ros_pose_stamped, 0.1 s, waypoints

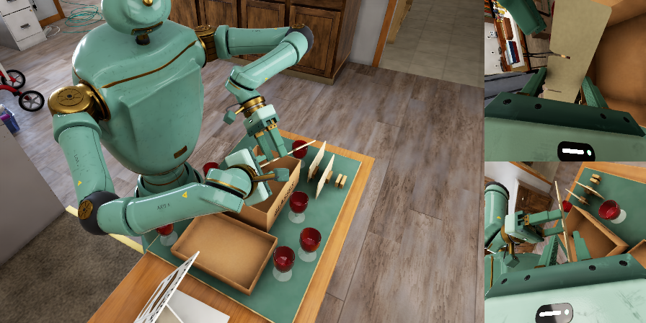R 561 -51 233, -20 84 -51, 70 -24 -67, 30. L 536 33 194, 71 -24 -66, -63 21 -75, 69. Base. Camera 868 -468 759, -48 53 -70, 77 64 -4
right_pose: {position: {x: 0.5611, y: -0.0506, z: 0.2329}, orientation: {x: -0.780, y: -0.383, z: -0.110, w: 0.482}}
right_gripper: {position: 0.0304}
left_pose: {position: {x: 0.5365, y: 0.0331, z: 0.1940}, orientation: {x: -0.532, y: 0.740, z: -0.333, w: 0.239}}
left_gripper: {position: 0.0692}
base: {forward: 0.0000, left: 0.0000, turn_left: 0.000}

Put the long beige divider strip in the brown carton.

right_pose: {position: {x: 0.5596, y: -0.0483, z: 0.2301}, orientation: {x: -0.781, y: -0.383, z: -0.110, w: 0.482}}
left_pose: {position: {x: 0.5363, y: 0.0325, z: 0.1931}, orientation: {x: -0.533, y: 0.740, z: -0.333, w: 0.239}}
left_gripper: {position: 0.0623}
base: {forward: 0.0001, left: 0.0000, turn_left: 0.001}
